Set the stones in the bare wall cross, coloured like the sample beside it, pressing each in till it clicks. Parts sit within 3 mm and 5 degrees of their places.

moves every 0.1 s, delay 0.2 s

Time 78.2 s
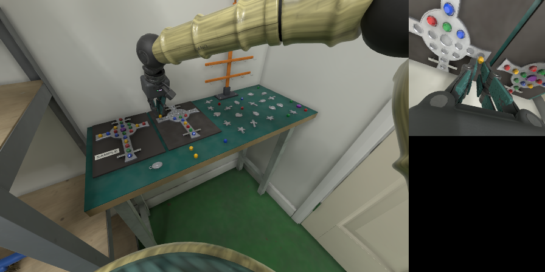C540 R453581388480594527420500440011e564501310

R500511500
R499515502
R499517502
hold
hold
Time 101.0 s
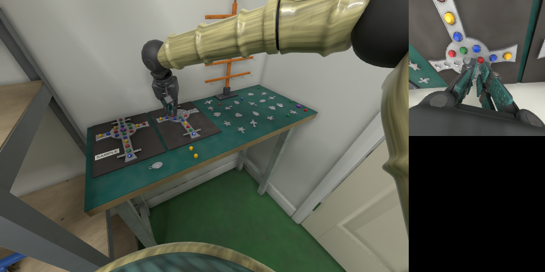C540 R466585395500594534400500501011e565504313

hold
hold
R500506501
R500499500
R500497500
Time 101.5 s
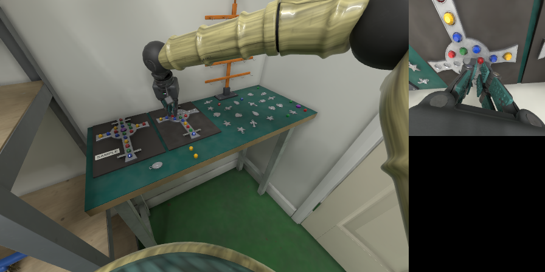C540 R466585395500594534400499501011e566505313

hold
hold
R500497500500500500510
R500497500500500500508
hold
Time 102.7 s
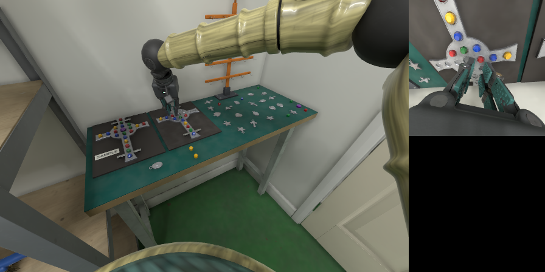C540 R467584395500594534400500501020e566504312

R545490507504506500500
R551492508504507500500
R552494507503507500500
R552495507504508499500e527491483
R552497507504509499500e523489482
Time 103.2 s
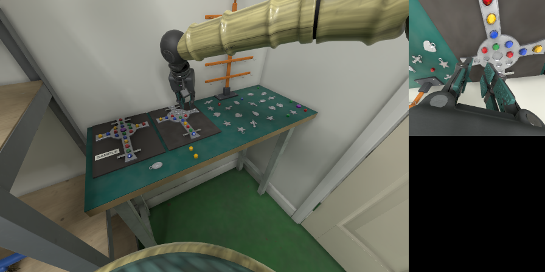C540 R485578398504592539401500510028e578499306

R552497507504509498500
R553498508505509498500
R553499507505510498500
R552499506505510498500
R553499507505510498500
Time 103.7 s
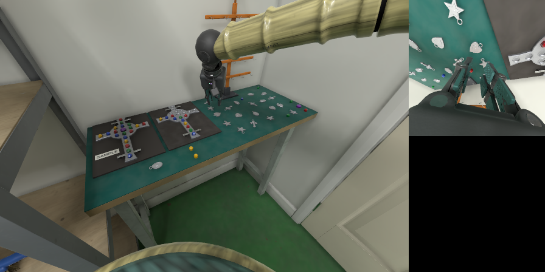C540 R514576402512589545403500526028e593495297

R553500507505510498500
R552500507505511498500
R552501507505511497500
R552502507505511497500
R551502507505510497500
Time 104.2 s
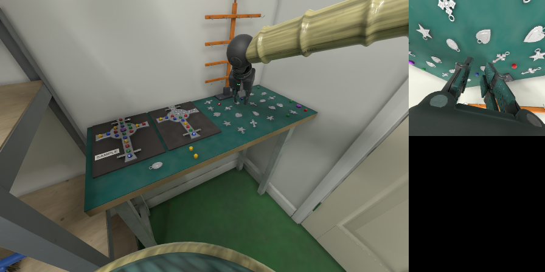C540 R543576406523584550410499544028e603493289

R551502507504510496500e507497492
R550503507504510496500
R550503507504510496500
R552503507504510497500
R552504507504510496500
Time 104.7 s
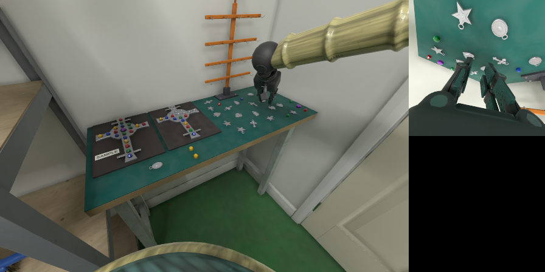C540 R571578410538577551420500560028e609492284

R550506507504509496500
R549507507503508496500
R543507506503508497500
R533507505503507497500
R523505504502507497500
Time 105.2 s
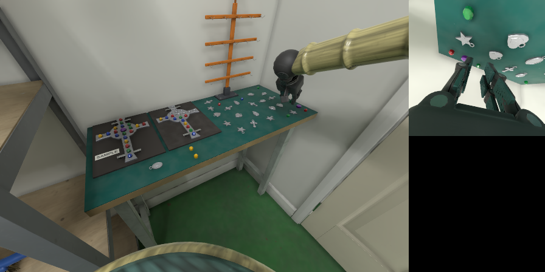C540 R599580414551571548432500573028e614495283

R515504502502506497500
R507502501
hold
hold
hold
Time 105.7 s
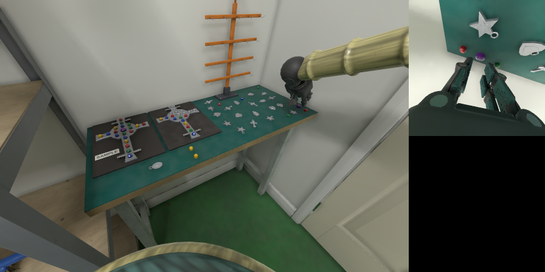C540 R611583416559567545440499580028e615497285

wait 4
R498501498
R497502497
R499504499
R502506502
R504508503
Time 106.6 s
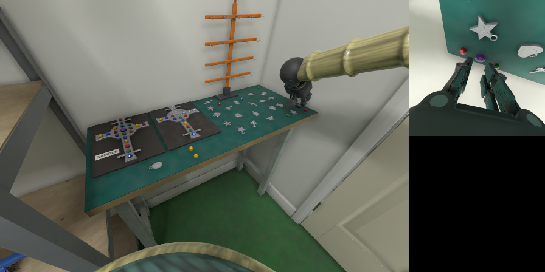C540 R610584415559567545440499580028e615497285

R505507503
R504506503
R503504503
R502502502
hold
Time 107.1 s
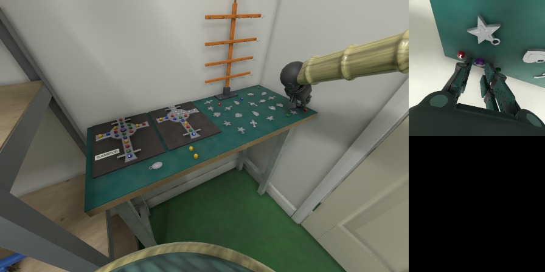C540 R612587417559567545440500580028e615499287

hold
R501499501
R500496500
R500496500
hold
hold
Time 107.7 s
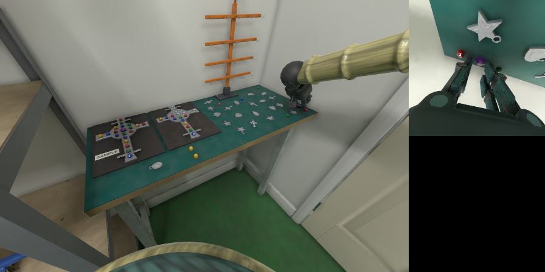C540 R613587417559567545440500580028e615499287

hold
R499499500500501500472
hold
R500500500
hold
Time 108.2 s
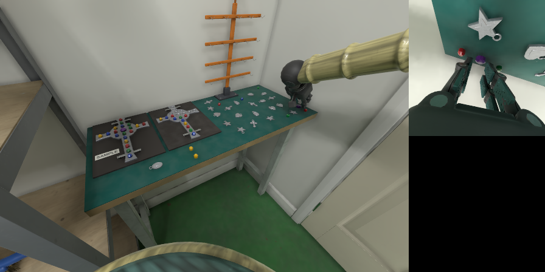C540 R613586417559567544440499580028e615499287

hold
hold
R495494496
R488488493500499499500
R474484493500497499500
R462486494500495500500
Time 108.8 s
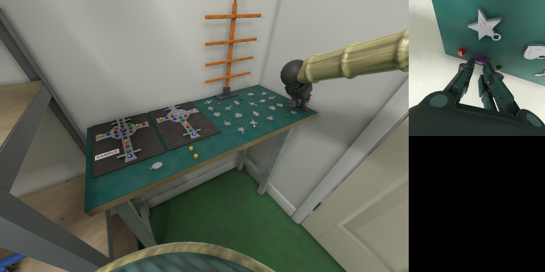C540 R612585416559567544441499580019e615498286

R452488493499494500500
R448490493499493500500
R446492493500492500500
R446494493500491501500
R447495493500490501500
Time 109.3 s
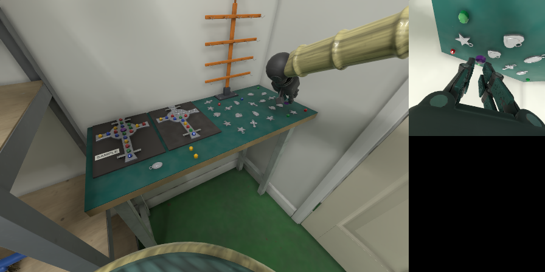C540 R591578412556567549433500575019e607491284

R447496492500490500500
R446497492500490500500
R445497493500489500500
R447498493500489500500
R446498492500489501500
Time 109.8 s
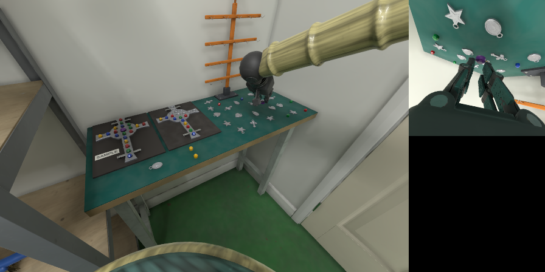C540 R562576408546567559421500561019e598486285

R446499492500489501500
R446500492500489500500
R446500493500489500500
R445500493500488500500
R447501492500488500500
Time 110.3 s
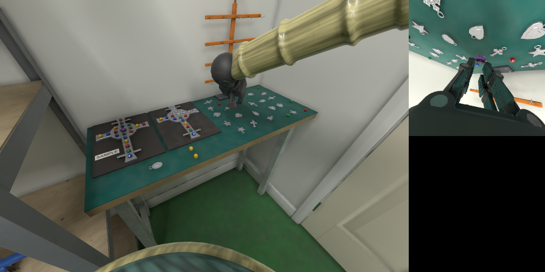C540 R532575404533567567410500544019e588484287

R446502492500489501500
R446502492500490501500
R446503493500490500500
R446504493500490500500
R448505493500490500500
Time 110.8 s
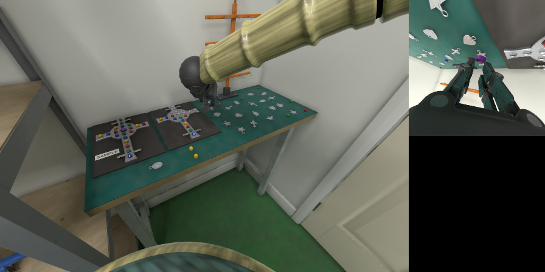C540 R503576399519567572403500525019e577483291

R455505493500491500500
R463506494500492500500
R473506496500492501500
R482505497500493501500
R492502499
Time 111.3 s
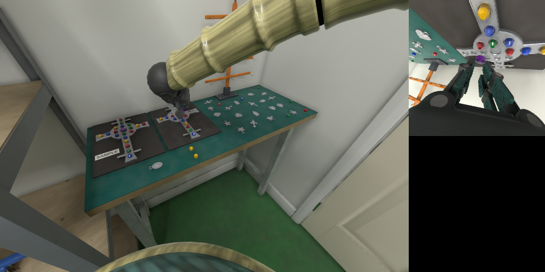C540 R477578396507567574400501508019e564485296

hold
R500500500500499500500
hold
hold
hold
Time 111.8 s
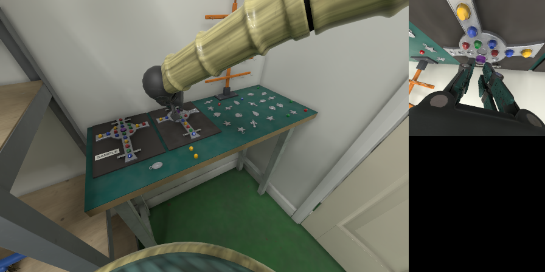C540 R472580395501567574400500502019e564487297

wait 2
R501505501
R501510501
R500510501
R500508500
R500511501
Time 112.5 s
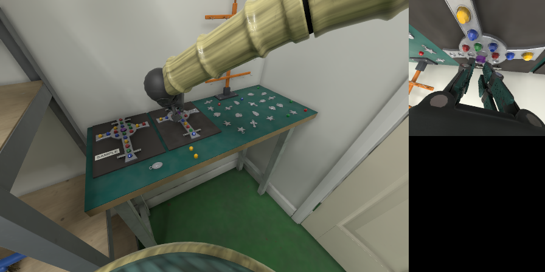C540 R472582395501567574400500501019e564487298

R500515502
R500516503
hold
hold
R500506502
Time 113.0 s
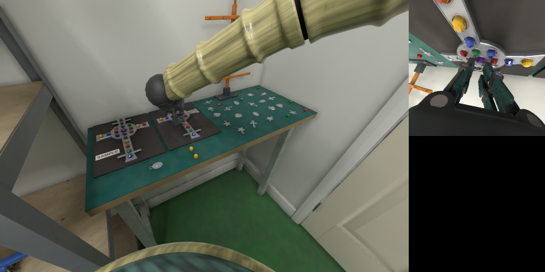C540 R472584395501566575400499501019e563488300

R500500501e501502500
R500498501e502502501
hold
hold
hold
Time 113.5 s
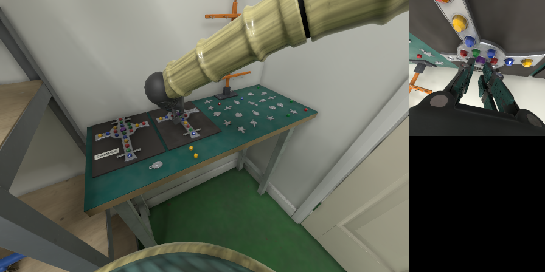C540 R472584395501567574400500501019e564488299

R500498500500501500510
R500498500500501500509
R500498500500500499500
hold
hold
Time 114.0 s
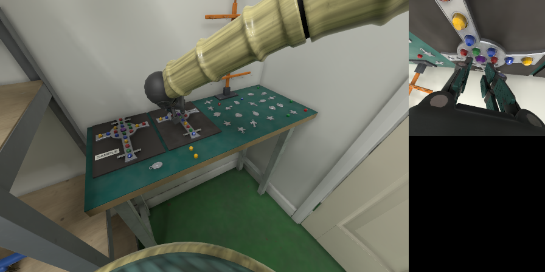C540 R472583395501567574400500502028e564488299

hold
R501494500
R505488500500500500492
R521486501498499500500
R537487501496499500500
R549490502496499501500
